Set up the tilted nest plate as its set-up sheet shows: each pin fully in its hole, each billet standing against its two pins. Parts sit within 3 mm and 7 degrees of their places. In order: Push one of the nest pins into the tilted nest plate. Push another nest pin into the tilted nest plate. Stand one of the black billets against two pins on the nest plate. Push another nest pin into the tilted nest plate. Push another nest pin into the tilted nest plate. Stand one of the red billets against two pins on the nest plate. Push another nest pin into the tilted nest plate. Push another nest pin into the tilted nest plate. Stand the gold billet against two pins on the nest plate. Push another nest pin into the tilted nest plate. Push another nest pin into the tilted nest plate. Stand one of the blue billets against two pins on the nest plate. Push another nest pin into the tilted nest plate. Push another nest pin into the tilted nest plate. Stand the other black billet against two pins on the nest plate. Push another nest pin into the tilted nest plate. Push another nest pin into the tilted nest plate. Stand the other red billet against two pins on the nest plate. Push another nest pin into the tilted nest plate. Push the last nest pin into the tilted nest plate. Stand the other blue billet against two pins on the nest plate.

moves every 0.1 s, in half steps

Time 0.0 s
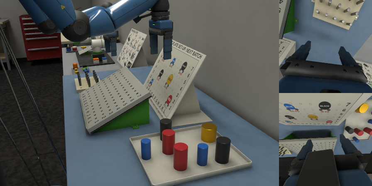C521 R519556491500600500540500408094e450522457 L459576602500600500460500592094e394527556

R500500500500500500472 L500500500500500500460
R500504494 L501500499500508500460
R503510486 L504500496500522500460
R508524472 L507500493500532500460
R514538455501502499500 L508500491500536500460
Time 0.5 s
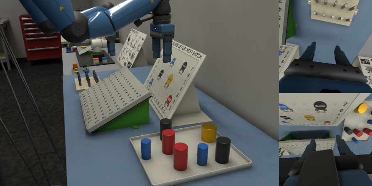C521 R520560487500600500540500408066e450522456 L460576601500600500477500597055e395527556

R515548439501504496500 L507500493500536500464
R515554428503504494500 L507500493500536500500
R511554421503506494500 L506500494500536500500
R504550417501506493500 L506500494500536500500
R495544414501506493500 L506500494500536500500
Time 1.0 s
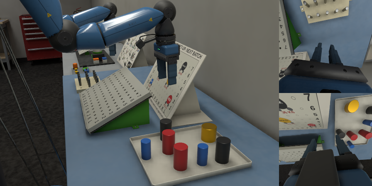C521 R522574466505600502536500407066e444527446 L462576599500600500512500599026e396527556

R487536411501506493500 L506500494500536500500
R480526415501506493500 L506500494500536500500
R477516424 L506500494500534500500
R478510442 L504502496500534500500
R484506462 L504502496500536500500
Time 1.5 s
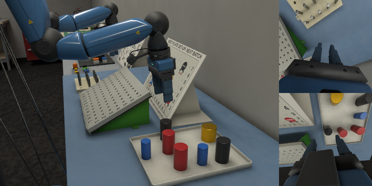C521 R517580446509600503532500405066e433532438 L463577598500600500545500590026e396527555

R493502482 L506500494500536500500
R497500494 L506500494500536500500
L504502496500536500500
R500500500 L504502496500536500500
L506500494500536500500
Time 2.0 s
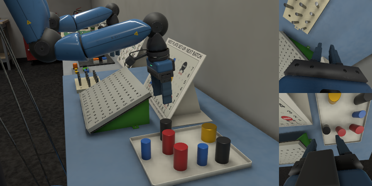C521 R516580444509600503532500405066e432532437 L465577597500600500573500569026e397527555

L506500494499536499500
L506500494499534499500
L506500494500534500500
L506500494500536500500
L506502494500536500500
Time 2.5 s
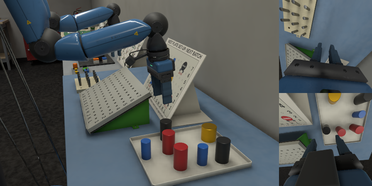C521 R517580444509600503532500405066e432532437 L466577595500600500592500540026e398526555

L507502496500536500500
L508500494501536499500
L507500493501534499500
L506500491500532500500
L506500494500524500500
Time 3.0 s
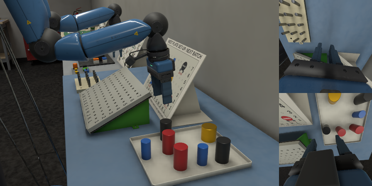C521 R516580444509600503532500405066e432532437 L468578593500600500600500509026e399526554

hold
L500500500500502500500
hold
hold
B498497503
B494490511
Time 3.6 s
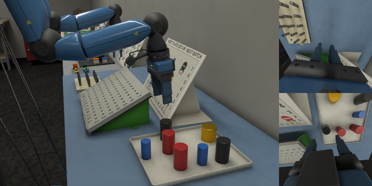C521 R517580444509600503533500406066e432532437 L468578593500600500600500507026e399526554

B489480521
R497498494501500499500 B484472530
B481466536
B479463540
R501500496 B480463540
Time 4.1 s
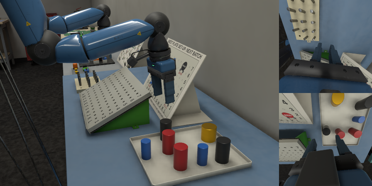C521 R518580444509599504544500410066e435532427 L453578586500600500598500518026e388526539

B482466536
B485472530
B489481522
B495491511
hold
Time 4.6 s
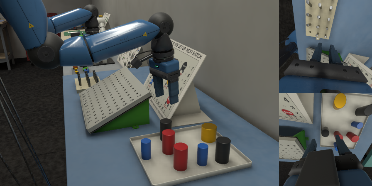C521 R520580443509599505552500415066e438532419 L441577579500600501596500528026e381526526

hold
hold
hold
hold
hold
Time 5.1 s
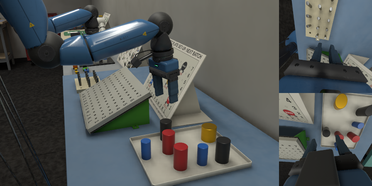C521 R520580445509600505552500415066e438532419 L441578580500600500596500528026e381526526

R499506499e500506500 L499506499e500506500
R499520501e500522500 L499522501e500522500
R500536503e500536500 L500538503e500536500
R501546501e500542500 L501546501e500542500
R500548500e500542500 L500548500e500542500
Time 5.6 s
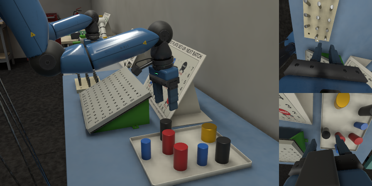C521 R520587444509600505552500415066e438539419 L441585580500600500596500528026e381533526

R499544499e500542500 L500542497e500542500
R499532499e500540500 L499530499e500542500
R500514500e501526501 L500514500e500526500
hold
R500498500
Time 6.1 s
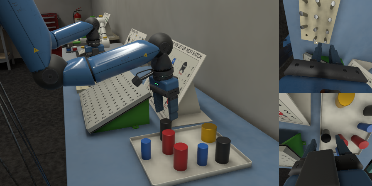C521 R520594444509599505552500415066e438547419 L441592579500600500596500528026e381541526

hold
hold
R499522499 L499524499
R500544497 L500552500
R501554499 L499566501
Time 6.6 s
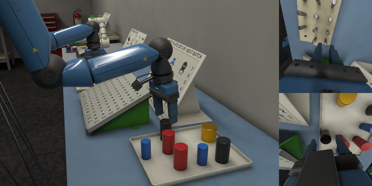C521 R519599444508600505552500415066e438547419 L441598579500600500596500528026e381541526

R500554500 L500566500
R499542501 L500552500
R500528500 L500530500
R500514500 L499512499
hold
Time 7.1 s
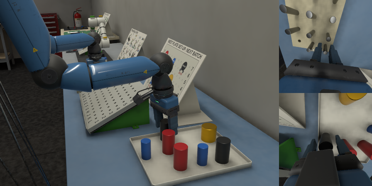C521 R520609444508600505552500415066e438547419 L441610580500600500596500528026e381540527

L499500499
hold
hold
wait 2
R500498500 L500498503
hold
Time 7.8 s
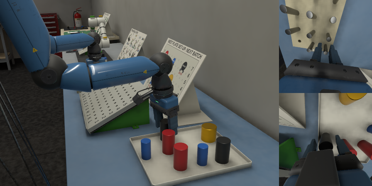C521 R520609444509600505552500415066e438547419 L441610580500600500596500528026e381540527

L500500500
hold
hold
R500500500500500500460 L500500500500500500473
R500500500500500500460
R500500500500500500460
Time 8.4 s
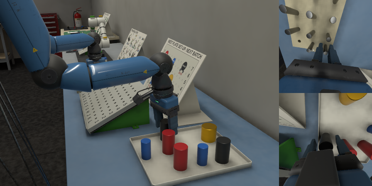C521 R520609444509600505552500415063e438547419 L441610580500600500596500528014e381540527

hold
R500498500500500500460
R500498500500500500460
R500496500500500500490 L500496500
R500488500500500500490 L500480500
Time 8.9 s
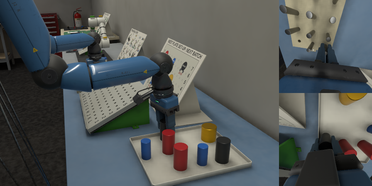C521 R520609444508600505552500415039e438547419 L441609580500600500596500528011e381540527

R500474500500500500490 L499462499
R499458499 L500438494
R499448499 L503418486
R500452500 L513416462500500497500
R500462500 L521424436500500494500
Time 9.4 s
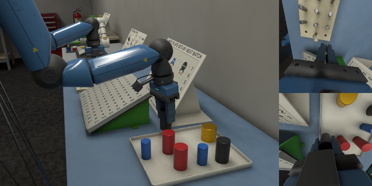C521 R520598444509600505552500415039e438547419 L443590574502600501596498528011e380542524

R500478500 L529438416501500493500
L533450406503500491500
L535460402503500489500
L536468398503502486500
L539474398503502483500
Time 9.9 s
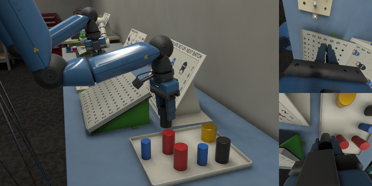C521 R520596444508600505552500415039e438547419 L452578548513599504595486527011e377545513

L539478398503500483500
L539482398503500483500
L540484397504500482500
L542486395504500482500
L542488398504500484500
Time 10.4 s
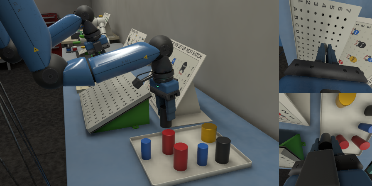C521 R520596444508600505552500415039e438547419 L463574519529595509592470526011e373547503

L542490398503500486500
L542492398503500486500
L542494398504502487500
L540496399501502490500
L542504406500500492500
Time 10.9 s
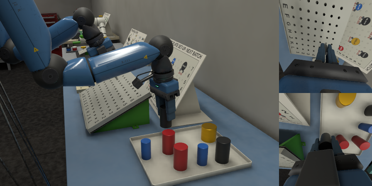C521 R520596444508600505552500415039e438547419 L474572491539591511588459525011e376546496

L541514419500500494500
L529522450
L518524482
L508514497
hold
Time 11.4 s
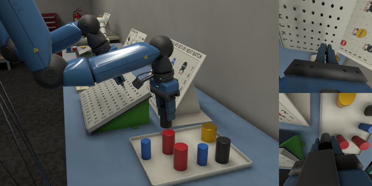C521 R520596444508600505552500415039e438547419 L480577482540591511587458525011e381545492

hold
hold
hold
L507516501
L514530506
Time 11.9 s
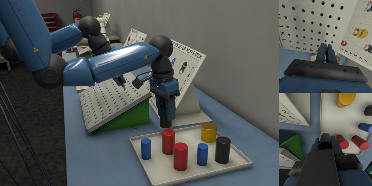C521 R520596444508600505552500415039e438547419 L481579482540591511587458525011e381544492

L514532506
L510526504
L509520503
L507516501
L506516503
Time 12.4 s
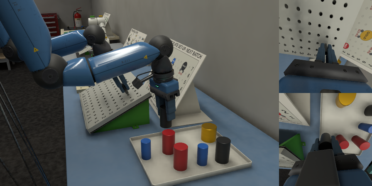C521 R520596444508600505552500415039e438547419 L484586483540591511587458525011e383544493

L509516503
L504510501
hold
hold
R500498500 L501502501500500500516
hold
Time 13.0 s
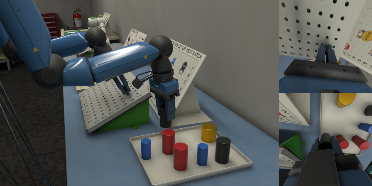C521 R520596444508600505552500415039e438547419 L485587483541591511587458525011e383544493

hold
hold
hold
hold
L494492497
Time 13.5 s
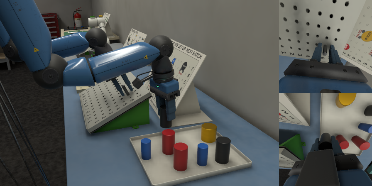C521 R520596444508600505552500415039e438547419 L485588483541591511587458525027e384544493

L487478496
L479466504
L466456517
L455468543500500503500
L451492570500500506500
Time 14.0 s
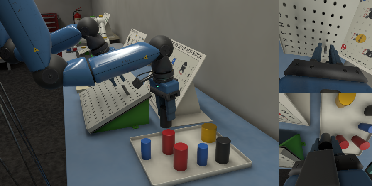C521 R520596444508600505552500415039e438547419 L477580490540591511588459525027e378546494

L452512585497500509500
L454522589496500510500
L455526591497500511500
L455526591499500513500
L454524589497498514500
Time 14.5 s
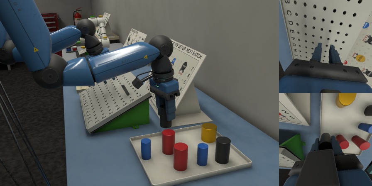C521 R520596444508600505552500415039e438547419 L464586515530595508591469526027e370548501

L452522588496498516500
L452520588496500516500
L452518588496500516500
L450518588497500517500
L448516589497500517500
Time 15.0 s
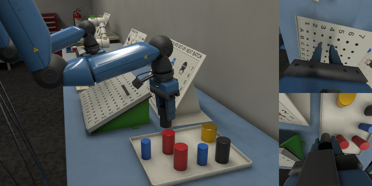C521 R520596444508600505552500415039e438547419 L451591539515599504595484527027e369548506

L448514589496500516500
L447512588497500514500
L447510588499500513500
L448510587497498511500
L448514587499498510500
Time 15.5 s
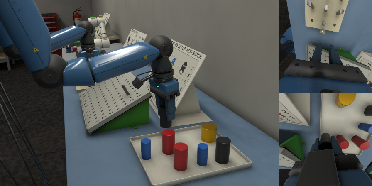C521 R520596444508600505552500415039e438547419 L437595564503600500596497528027e372546515

L450522585500500508500
L459538567
L476558538
L490558516501500501500
L497542503
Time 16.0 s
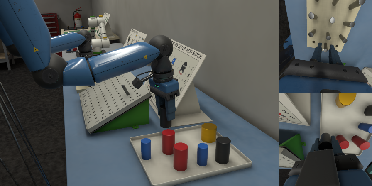C521 R520596444508600505552500415039e438547419 L430608577500600500596500528027e373545521

L501524499
L501510499
hold
hold
L499500499500500500473
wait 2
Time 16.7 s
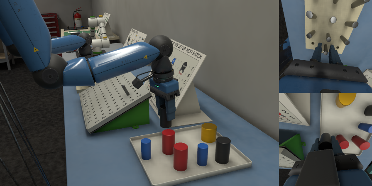C521 R520596444508600505552500415039e438547419 L430610576500600500596500528027e373545521

L500498500
hold
hold
L500490500
L500474500
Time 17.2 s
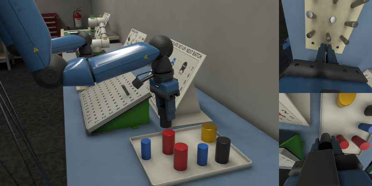C521 R520596444508600505552500415039e438547419 L430609576500600500596500528011e373545521

L499452496
L503430491
L511424474500500497500
L524432448501500496500
L532446425500500494500
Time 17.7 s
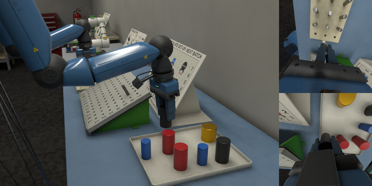C521 R520596444508600505552500415039e438547419 L433592570502600501596498528011e372546518

L538458414500500492500
L541468411503500489500
L542474409503500486500
L545478409503500483500
L548480409503500483500
